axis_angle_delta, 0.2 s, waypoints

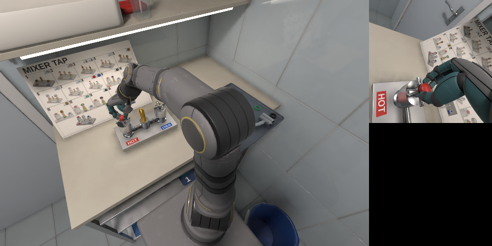R 483 74 131, 0 0 -100, 77 64 0, 15, tips 12 25 104, 20 52 106, 5 53 105. Base. Head -34 50. Camera 3 115 591, 53 -36 -76, -56 -83 0

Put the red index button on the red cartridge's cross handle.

position: 0.0 0.0 -0.1; gripper: 0.0; thumb: 0.1 0.7 -0.2; index: -0.1 -0.4 -0.1; middle: 0.1 -0.3 -0.1
base: 0.0 0.0 0.0
head: -0.1 0.0
